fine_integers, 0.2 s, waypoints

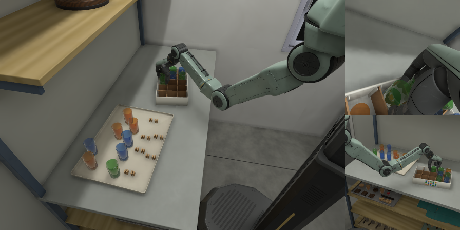R 794 -72 81, 1 0 -100, 99 -12 1, 34, tips 19 19 149, 20 90 150, 8 54 77, -14 51 68. Base. Camera -2 673 817, 50 -52 -69, -72 -70 1
79440,-7174,8072,23477,20731,121,3393,1904,1876,14851,1960,8990,15039,812,5368,7676,-1425,5113,6775,0,0,0

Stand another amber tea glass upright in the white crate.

79379,-6964,8859,23386,20637,261,3998,1908,1560,14850,1959,9451,15037,812,5396,8313,-1425,5014,7475,-7,0,2
